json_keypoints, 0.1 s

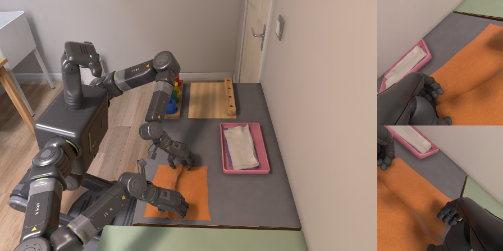R 472 -234 30, 0 3 -100, 98 19 1, 53, tips 15 13 125, 21 81 126, 4 81 125, -13 81 122, -28 84 109. L 473 -28 15, 1 1 -100, -100 -6 -1, 45, tips 15 -17 124, 21 -77 125, 4 -77 125, -13 -78 122, -28 -79 109. Base. Camera 633 -726 891, -12 73 -67, 99 14 -4
{"right": {"points": [471.8, -237.8, 150.0, 436.3, -240.9, 29.7, 508.3, -227.4, 30.4], "thumb": [15.0, 12.9, 124.6], "index": [21.2, 81.0, 125.6], "middle": [3.7, 81.1, 125.3], "ring": [-12.8, 81.4, 122.0], "little": [-27.6, 83.5, 109.5]}, "left": {"points": [472.1, -29.1, 135.2, 440.8, -30.3, 14.8, 506.1, -26.4, 15.6], "thumb": [14.8, -16.7, 124.0], "index": [20.9, -77.0, 125.3], "middle": [3.9, -77.3, 125.4], "ring": [-12.7, -77.8, 121.5], "little": [-27.9, -79.4, 109.5]}, "base": [0.0, 0.0, 0.000]}

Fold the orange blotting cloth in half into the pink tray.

{"right": {"points": [472.4, -237.8, 149.6, 436.7, -241.0, 29.3, 508.9, -227.4, 30.0], "thumb": [15.1, 12.6, 124.6], "index": [21.1, 80.9, 125.6], "middle": [3.7, 81.3, 125.3], "ring": [-12.8, 81.6, 122.0], "little": [-27.5, 83.7, 109.4]}, "left": {"points": [471.7, -29.2, 132.3, 443.2, -30.1, 12.0, 502.7, -26.7, 12.7], "thumb": [14.8, -21.7, 124.0], "index": [20.9, -75.0, 125.3], "middle": [3.9, -75.3, 125.4], "ring": [-12.7, -71.8, 121.5], "little": [-27.9, -73.4, 109.4]}, "base": [0.1, 0.0, 0.000]}
